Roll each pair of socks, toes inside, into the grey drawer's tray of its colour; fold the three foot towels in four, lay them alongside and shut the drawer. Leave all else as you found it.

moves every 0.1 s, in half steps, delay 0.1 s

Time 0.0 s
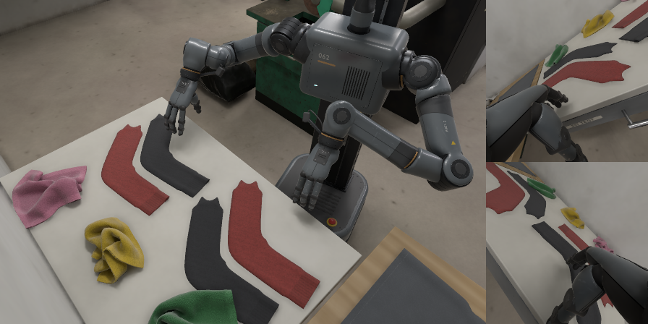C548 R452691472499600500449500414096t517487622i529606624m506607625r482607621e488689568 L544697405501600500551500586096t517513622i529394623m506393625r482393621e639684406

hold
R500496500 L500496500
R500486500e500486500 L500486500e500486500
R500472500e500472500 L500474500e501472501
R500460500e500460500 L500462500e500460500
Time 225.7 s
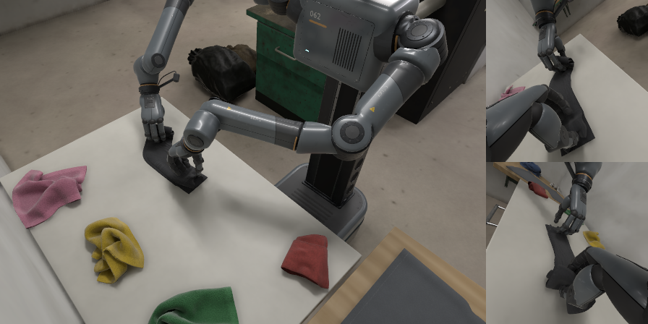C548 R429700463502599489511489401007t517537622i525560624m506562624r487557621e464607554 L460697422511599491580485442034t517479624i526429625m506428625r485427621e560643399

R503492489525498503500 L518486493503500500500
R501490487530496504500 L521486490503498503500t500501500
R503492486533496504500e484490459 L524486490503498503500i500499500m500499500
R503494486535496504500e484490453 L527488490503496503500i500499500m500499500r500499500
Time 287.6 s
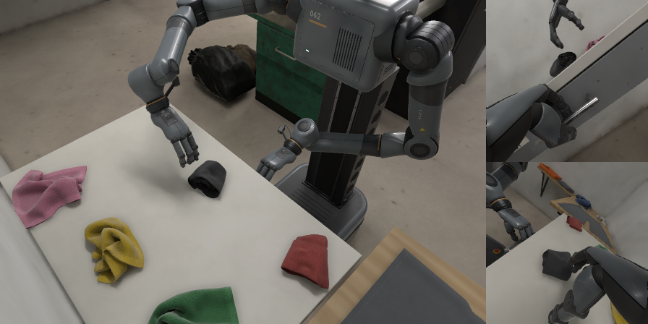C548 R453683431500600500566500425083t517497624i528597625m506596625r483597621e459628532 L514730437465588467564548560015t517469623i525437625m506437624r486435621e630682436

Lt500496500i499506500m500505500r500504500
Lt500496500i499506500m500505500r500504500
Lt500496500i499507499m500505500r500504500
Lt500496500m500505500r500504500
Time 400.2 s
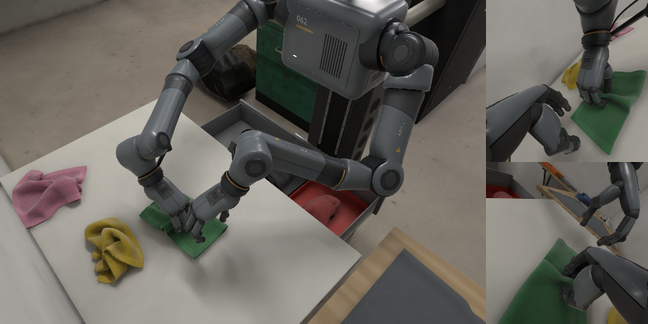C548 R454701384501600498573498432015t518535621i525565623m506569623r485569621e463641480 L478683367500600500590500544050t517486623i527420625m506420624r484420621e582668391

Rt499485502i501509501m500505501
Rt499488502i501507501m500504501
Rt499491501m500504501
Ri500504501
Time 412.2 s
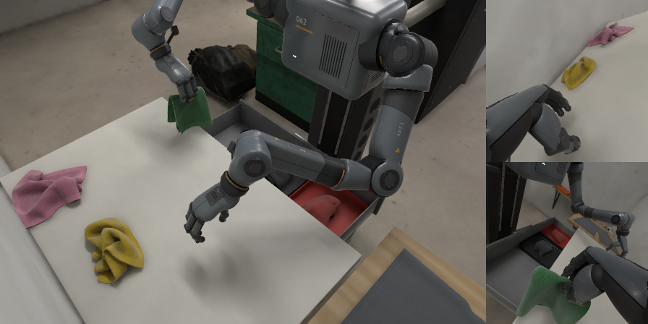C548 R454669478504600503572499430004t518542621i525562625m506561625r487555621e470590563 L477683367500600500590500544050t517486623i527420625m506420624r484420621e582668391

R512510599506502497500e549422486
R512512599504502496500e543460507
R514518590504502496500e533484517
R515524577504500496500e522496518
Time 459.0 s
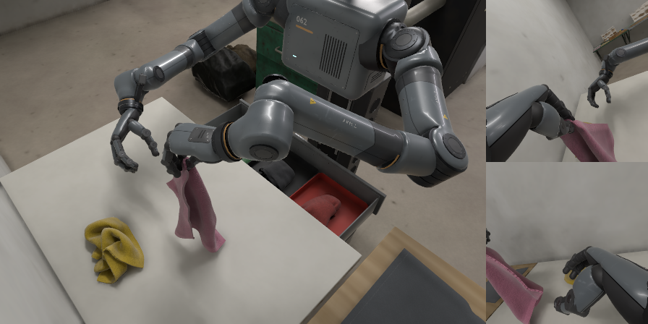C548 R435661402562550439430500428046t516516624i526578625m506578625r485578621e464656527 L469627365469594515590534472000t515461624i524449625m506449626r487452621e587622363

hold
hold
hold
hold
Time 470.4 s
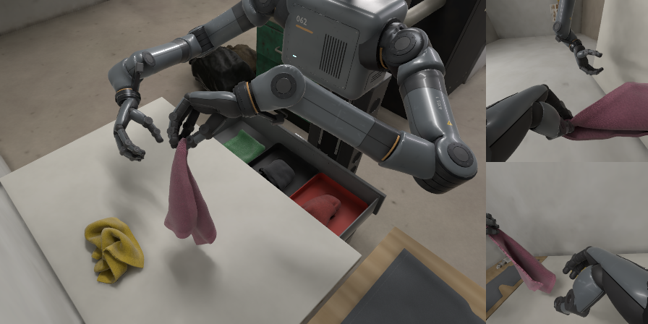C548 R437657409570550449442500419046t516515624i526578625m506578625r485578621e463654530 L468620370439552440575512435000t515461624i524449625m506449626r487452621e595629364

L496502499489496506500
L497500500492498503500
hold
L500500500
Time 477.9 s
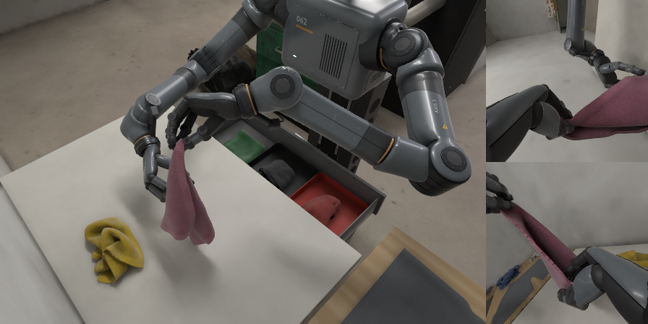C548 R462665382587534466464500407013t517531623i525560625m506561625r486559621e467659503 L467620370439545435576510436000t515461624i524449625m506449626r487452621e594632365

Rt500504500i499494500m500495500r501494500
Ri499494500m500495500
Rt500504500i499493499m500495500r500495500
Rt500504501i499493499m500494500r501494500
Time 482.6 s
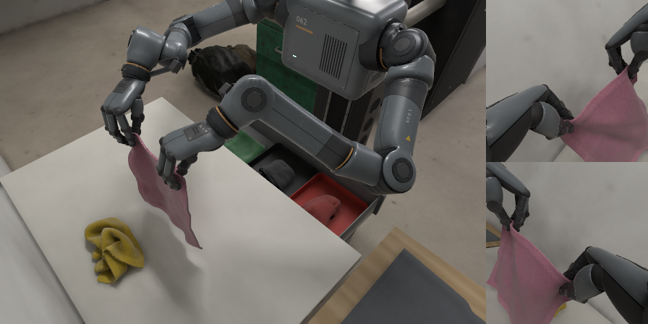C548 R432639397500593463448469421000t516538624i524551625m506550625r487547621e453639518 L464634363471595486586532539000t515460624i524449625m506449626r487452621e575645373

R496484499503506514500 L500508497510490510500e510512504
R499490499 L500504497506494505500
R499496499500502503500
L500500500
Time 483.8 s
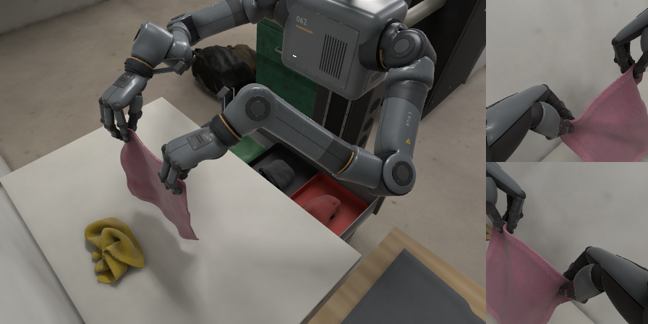C548 R431636397489593466447465423000t516538624i524551625m506550625r487547621e452637515 L463636362465593491581535547000t514460624i524449625m506449626r487452621e577648375

hold
hold
hold
hold
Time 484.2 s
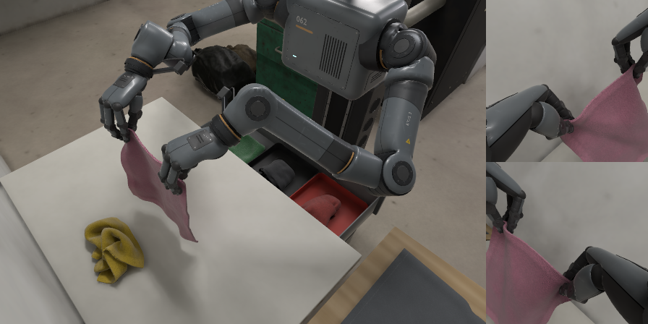C548 R431636397489593466447465423000t516538624i524551625m506550625r487547621e452637515 L463636362465593491581535547000t514460624i524449625m506449626r487452621e577648375

hold
hold
hold
hold
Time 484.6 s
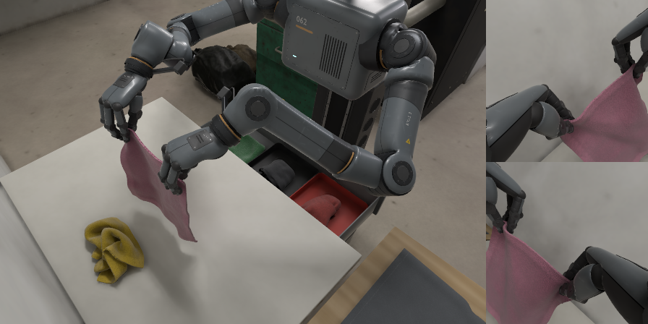C548 R431636397489593466447465423000t516538624i524551625m506550625r487547621e452637515 L463636362465593491581535547000t514460624i524449625m506449626r487452621e577648375

hold
hold
hold
hold
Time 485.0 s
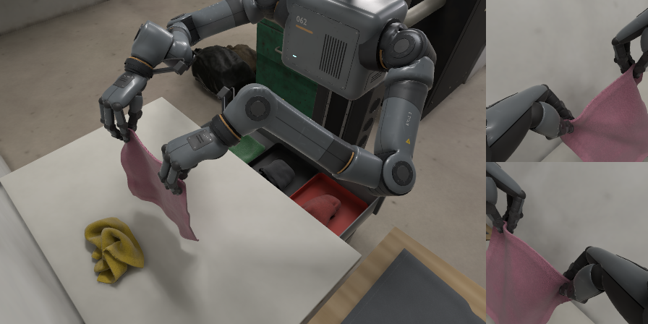C548 R431636397489593466447465423000t516538624i524551625m506550625r487547621e452637515 L463636362465593491581535547000t514460624i524449625m506449626r487452621e577648375

hold
hold
hold
hold
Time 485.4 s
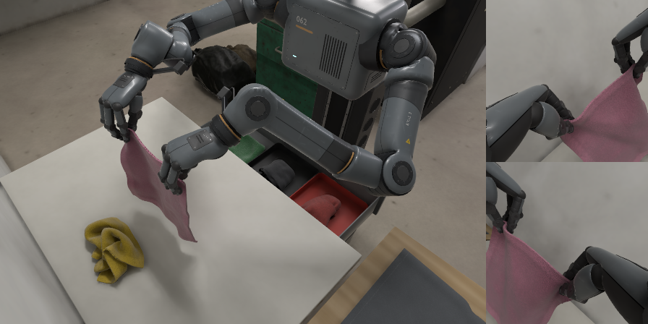C548 R431636397489593466447465423000t516538624i524551625m506550625r487547621e452637515 L463636362465593491581535547000t514460624i524449625m506449626r487452621e577648375

hold
hold
hold
hold
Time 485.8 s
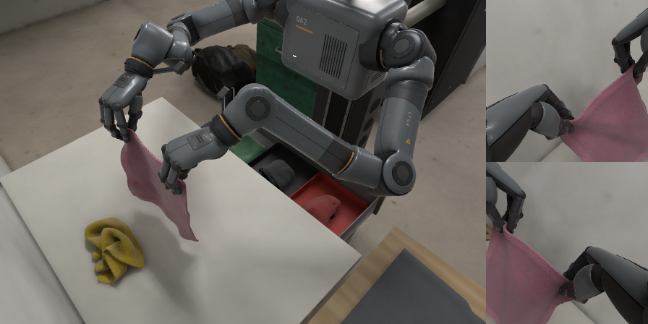C548 R431636397489593466447465423000t516538624i524551625m506550625r487547621e452637515 L463636362465593491581535547000t514460624i524449625m506449626r487452621e577648375

hold
R496504496 L496504496
R491510492501502501500 L490510490499498499500
R485516489504502501500 L487514488497496497500
R484518488506504503500 L487518488497496497500
R487520488 L488520486498498496500
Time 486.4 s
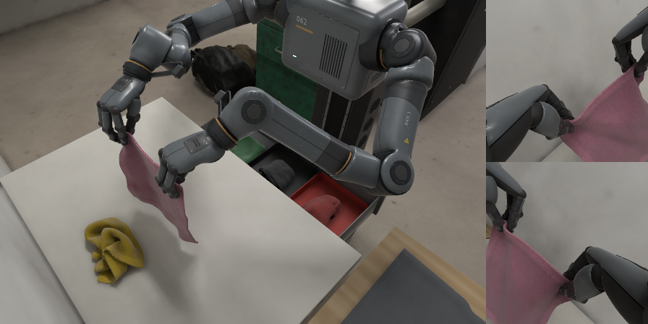C548 R429638395488594467446466423000t516538624i524551625m506550625r487547621e452637514 L462638360466594490581534548000t514460624i524449625m506449626r487452621e576648375

R490520490503502503500 L490522488498498496500
R491522495503502503500 L491522492
R494522497501502501500 L494522497499498499500
R504522504503502500500 L504522504500498497500
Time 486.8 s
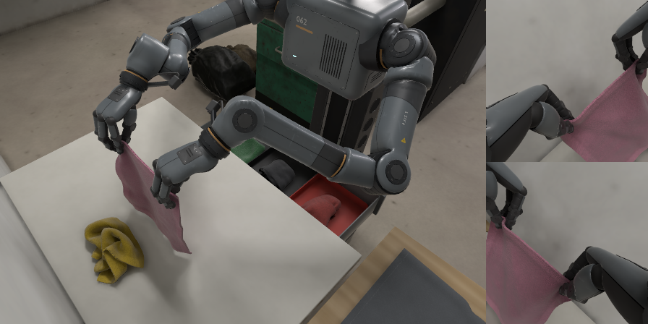C548 R426642393485594470445467423000t516538624i524551625m506550625r487547621e452638511 L459642358469594488581533549000t514460624i524449625m506449626r487452621e574648375

R513520512 L515520514
R525520520503500497500 L525520520503500497500
R529522527504500496500 L529520524503500494500
R529520527506500497500 L528520526503500494500
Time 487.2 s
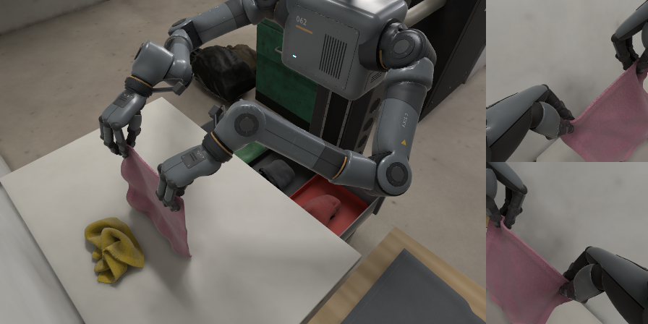C548 R429647395486595472444469423000t516538624i524551625m506550625r487547621e453640514 L462647360471595488581531550000t514460624i524449625m506449626r487452621e577651376

R526520525506500497500e502504524 L525522526503500494500
R526520525504500496500e501500523 L525522526504500496500
R526522525505500494500 L526522525505500494500
R525522523507500496500 L526522522504500493500
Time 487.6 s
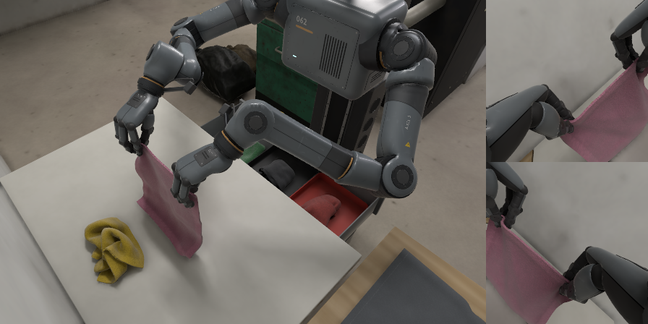C548 R435652401488596475444473422000t516538624i524551625m506550625r487547621e454642519 L468652366474596490582527550000t514460624i524449625m506449626r487452621e581654377

R523522522506500497500 L523522522503500494500
R525524520506500497500 L522524520503500494500
R522526520507500496500 L522526520503500494500
R522526520507498496500 L522526520503500494500
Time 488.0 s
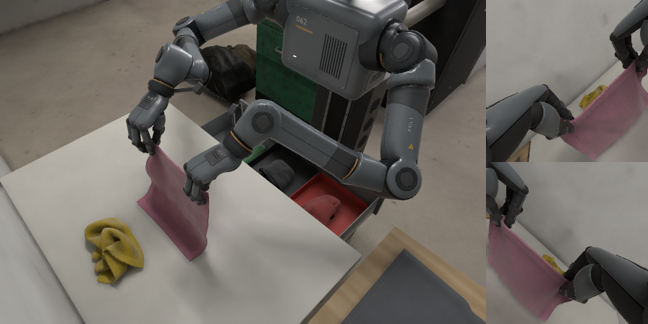C548 R440657406491597479443478421000t516538624i524551625m506550625r487547621e455643523 L473657371478597493583522551000t515460624i524449625m506449626r487452621e585657379

R523528522504500496500 L522528520504500493500
R525530523504500496500 L525532523505500494500
R526536525507500496500 L528538526505500494500
R529540524507500496500 L528540526504500493500
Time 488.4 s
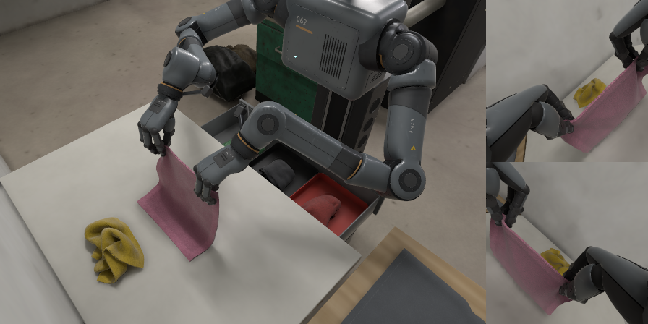C548 R445663411494598483442483420000t516538624i524551625m506550625r487547621e457645527 L478663375483598495584517551000t515460624i524449625m506449626r487452621e589659380

R531542526507500496500 L526540525504500493500
R525536523507500496500 L523536522504500493500
R519528518506500497500 L518528519503500494500e517504505
R510516510503500497500 L509516511e510500501
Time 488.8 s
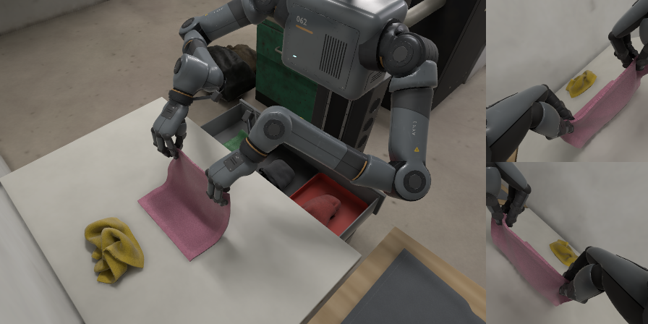C548 R451672416497599488442488419000t516538624i524551625m506550625r487547621e459648531 L484672381487599498585512552000t515460624i524449625m506449626r487452621e594663383

hold
L501500499501500499500
hold
hold
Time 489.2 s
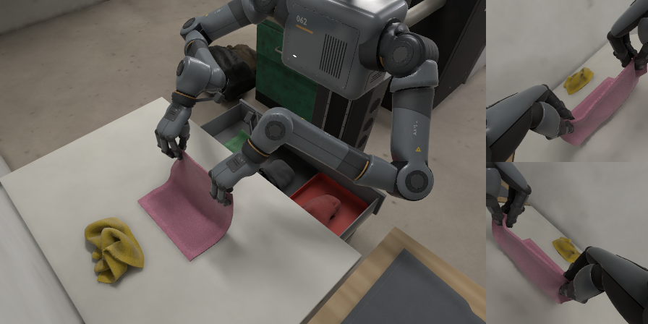C548 R453674417499599489442490419000t516538624i524551625m506550625r487547621e459648532 L486674382489599499585510552000t515460624i524449625m506449626r487452621e595663383

hold
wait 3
R491502492503502500500 L490504493501498499500
R482506484504502498500 L481508485501498496500
R474512475508504497500 L472512477503498491500
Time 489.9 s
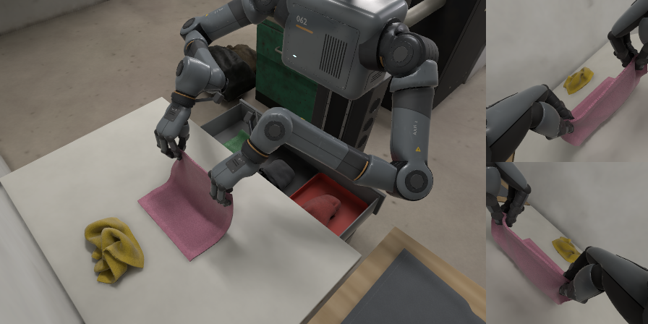C548 R452674417498599490441491420000t516538624i524551625m506550625r487547621e459648531 L485674382489599500585509552000t515460624i524449625m506449626r487452621e594663383

R468516473510506495500 L468516473504496490500
R466516471510506495500 L467518474504496490500
R468518473508504497500 L468520473503498491500
R472520474507502496500 L469522474504498493500
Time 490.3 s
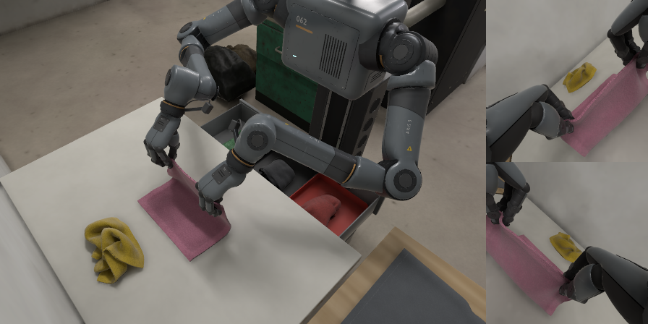C548 R445677412501600496438498421000t516538624i524551625m506550625r487547621e458648523 L479678376496600502584502554000t515460624i524449625m506449626r487452621e587661382

R474524475506502497500 L472526474504496493500
R472528477506502497500 L472528477503498494500
R472530477506502497500 L474532475503498494500
R475532480506502497500 L477534478503498494500
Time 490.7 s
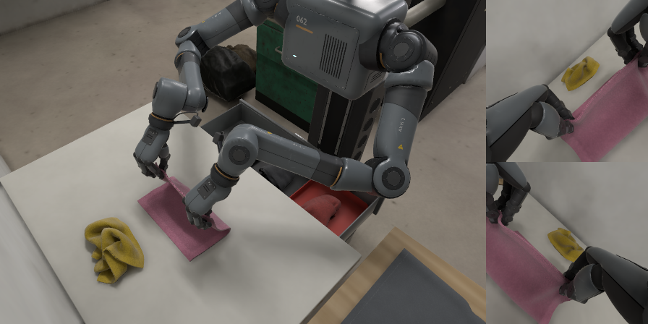C548 R439682406505600501437504422000t516538624i524551625m506550625r487547621e457648515 L472683371502600505583496556000t515460624i524449625m506449626r487452621e580659382

R480534481506502497500 L480536481503498494500
R484536485504502498500e501498476 L482536484501500496500
R485536486503500500500 L484538485501500496500
R487538488503500500500 L485538486500500497500
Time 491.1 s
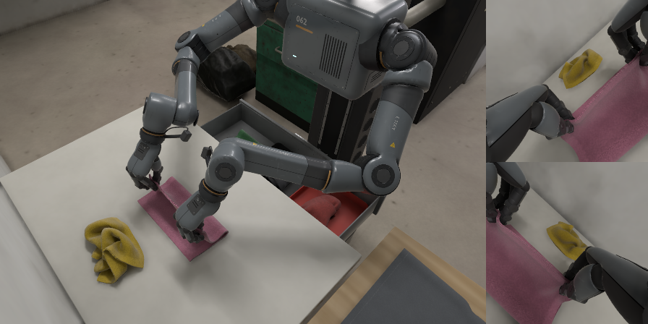C548 R435690402507600506436509423000t516538624i524551625m506550625r487547621e458648509 L468691367507600507582491556000t515460624i524449625m506449626r487452621e574658383

R490538490504502498500 L487538491500500497500
R493532493503502500500 L491534492500500497500
R496524493503500500500 L494526495500500497500
R497514497 L499514499
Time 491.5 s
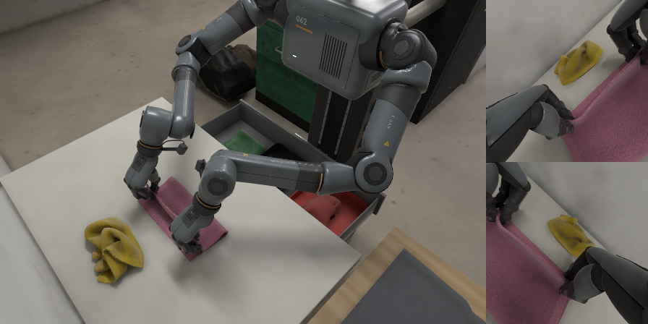C548 R432698400508599508436511424000t516538624i524551625m506550625r487547621e459650505 L465699364509599507582488556000t515460624i524449625m506449626r487452621e571658384

hold
R501500501 L500500500
hold
hold
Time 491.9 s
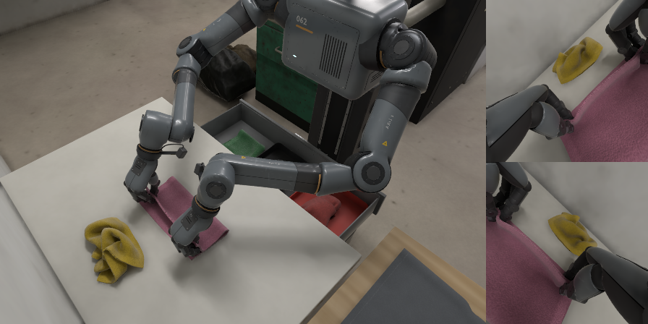C548 R432700399508599509436512424000t516538624i524551625m506550625r487547621e459650504 L465701364510599507582488556000t515460624i524449625m506449626r487452621e570658385

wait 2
R499500499t505532485i498480491m500490495r500501500 Lt506467484i498519491m500512493
Rt503522492i499488495m500495497r500503500 L499500499t505478491i499512495m500507495r500498500
R497500497t501503498i500505500m500506499r499511501 L497500497t503497498i500498499m500497498r499492500
R496500496t501502499i500503500m500503499r499506500 L496500496t502499499m500499498r500495500
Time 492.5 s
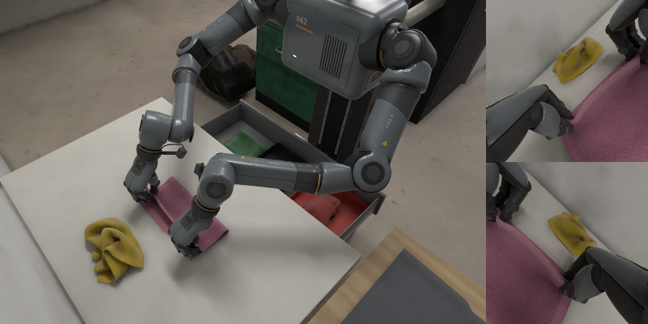C548 R432700399508599509436512424000t516538624i524550625m506550625r487548621e459650504 L465701364510599507582488556000t515460624i524449625m506448626r487452621e570658385

R496500496t501497499i501509499m500509499r499508500 L496500496t503505499i501492499m500494498r499492500
R496500496t502502499i501507499m500503500r500500499 L496500496t503502500i500496499m500498499r500498500
R496498496t502496499i501512496m500507500r499505500 L496498496t502508500i501491499m500492499r499493500
R496498496t501498500i501507499m500502501r500502500 L494498495t500504500i500496500m500496500r500496500
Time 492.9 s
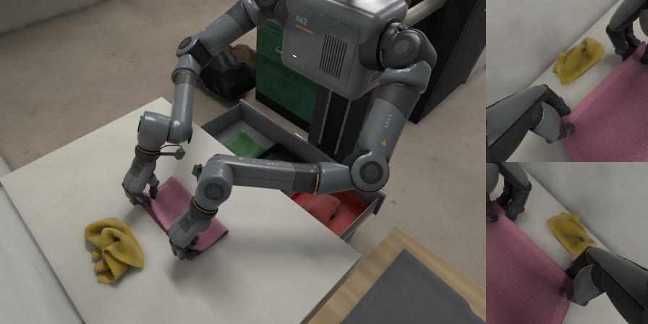C548 R431700398508599509436512424004t517536623i524556625m506557624r487557621e459650502 L464701363510599507582488556004t517463623i524443624m506443624r487444621e569657385

R494498495499500501500t500493500i501507500m500507500r499508500 L494498495t499508500i501493500m500492500r499491500
R493498493i500503502 L494498495499500501500t499504500i500498501m500497501r500495500
R493496493t499490500i501507501m500509500r499510500 L494496495t500508500i501493500m500493500r499491500
R494494495499500501500t500496500i500502501m500503500r500504500 L494494495499500501500t500503500i500497500m500498500r500497500
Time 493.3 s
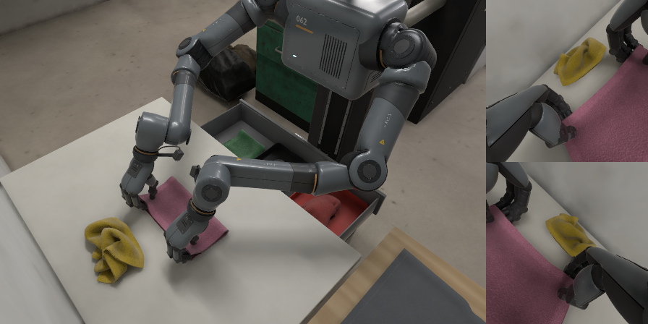C548 R430700397508599509436511424016t517531623i525564624m506563624r486563621e460649501 L462701361510599507582488556018t517470623i525436624m506436624r486436621e568656385

R496494496t500492500i501506500m500507500r499507500 L496494496t500508500i501493500m500493500r499493500
R497492497499500501500t500497500i500502500m500502500r500502500 L496492496497500503500t500502500i500498500m500498500r500498500
R496488499497496503500t500492500i501507500m500508500r499507500 L497488494499502504500t500507500i501493500m500493500r499493500
R497484500496494504500t500498500i500502500m500502500r500502500 L500484494499502504500t500502500i500498500m500498500r500498500
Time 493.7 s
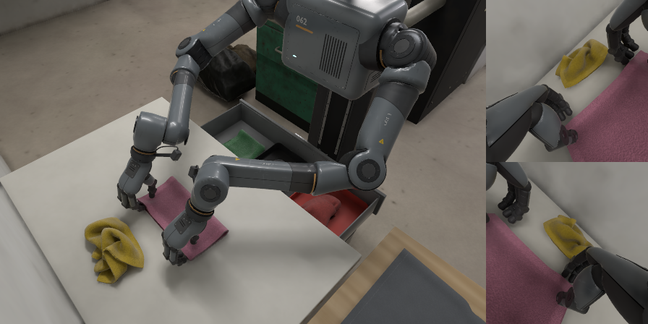C548 R428698396507599508436510424030t517524623i526570624m506570624r485570621e459649500 L461699360508600505582490556030t517476623i526430624m506430624r485430621e567656385

R496480502496490504500t500493500i501507500m500507500r499507500 L503480494496502504500t500507500i501493500m500493500r499493500
R496476502494486503500t500498500i500502500m500502500r500502500 L504476496496504504500t500506500i500495500m500494500
R496476502494484503500t500493500i501507500m500507500r499507500 L504474496497506506500
R499478501494482503500t500494500i501505500m500506500r499506500 L504476496497506506500r500498500e515494487
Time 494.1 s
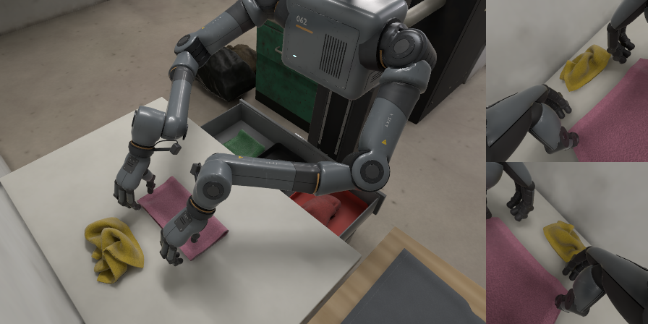C548 R427694396503600505442506419041t517518623i526576625m506576624r485576621e458648503 L461695359505600503584494554041t517482623i526424624m506424624r485424621e569656384

R500480503496480502500m500505500 L507478496497504503500
R502482504497478500500 L510478495499504501500
R504482507499474501500i500501500 L514478494499506501500
R507484510499470501500 L518478492499508501500t500499500r500501500
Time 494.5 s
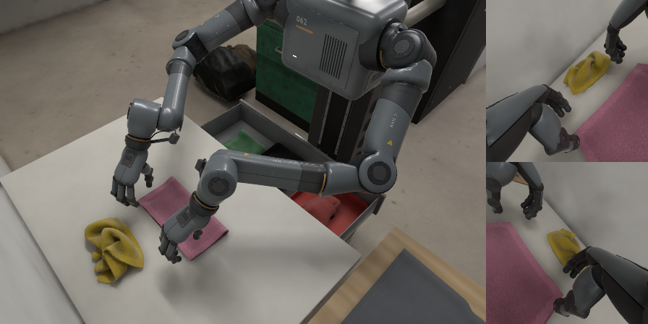C548 R427690396501600502454502411052t517513623i527580624m506581625r484581621e456646506 L462690358502600501586497551046t517484623i526422624m506422624r485422621e572654381

R509484514497466500500 L521478492499508501500m500501500
R512484517499464499500 L524480492500508503500i500501500m500502500
R512486519499464499500 L527480492500508503500t500495500i500502500m500501500
R515488519499464499500 L525480491499508501500t500499500m500502500r500501500
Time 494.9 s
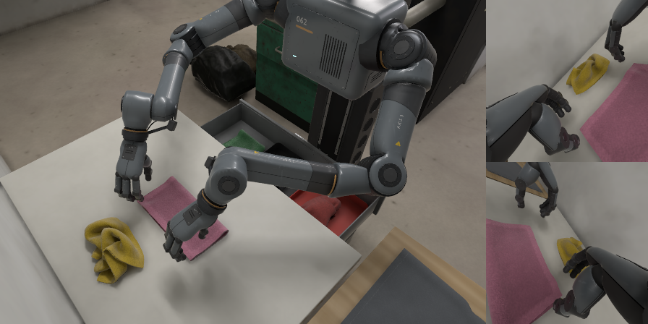C548 R429686399500600501478501402052t517512623i527581625m506581625r484581621e454642510 L467686356501600500589499546045t517484623i526423624m506422624r485423621e577654379

R515490519500466500500 L524484492500508500500t500496500i500502500
R511490518500470500500 L522486494500508500500t501491499i500505500m500503500r500501500
R510492515500474500500 L520486494500506500500t500499500i500501500m500501500r500501500
R507494512500480500500 L515490495500504500500t500503500
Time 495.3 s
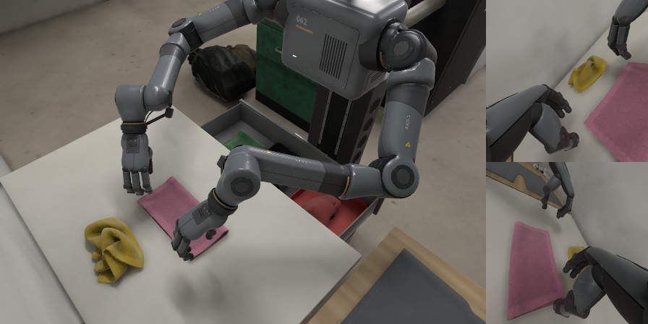C548 R432684403500600500503500400052t517512623i527581624m506581625r484581621e453640514 L472682355500600500591500541038t517479623i526425624m506425624r485424621e582653377

L508496497500502500500
R501500501
L500500500
hold
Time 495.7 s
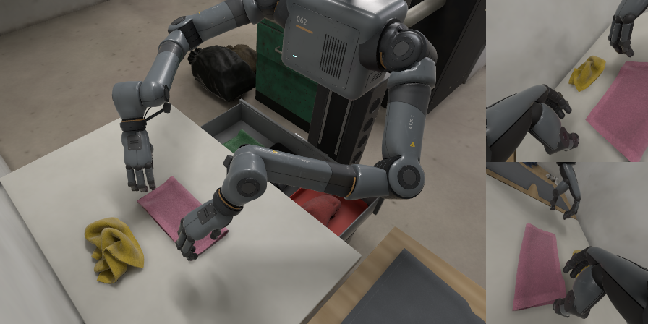C548 R433683405500600500512500401052t517512623i527581625m506581625r484581621e453639514 L474681354500600500592500539040t517482623i526425624m506425624r485424621e584653376

R503500500500498500500
R510500495499492499500
R518502489499484499500
R525506482500478500500
R532508478500474500500r500499500
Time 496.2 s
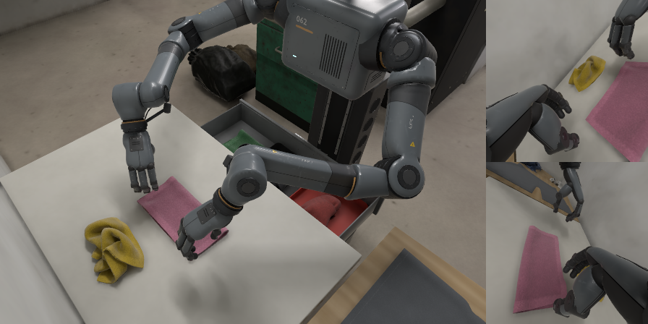C548 R435683404500600499519499402052t517512623i527581624m506581625r484581621e453639513 L474681354500600500592500539040t517482623i526425624m506425624r485424621e584653376

R537508475500470500500
R537508475500468500500t500501500
R536510476499470499500i500499500m500499500e503496465
R533512476499472499500i500499500m500499500r500499500
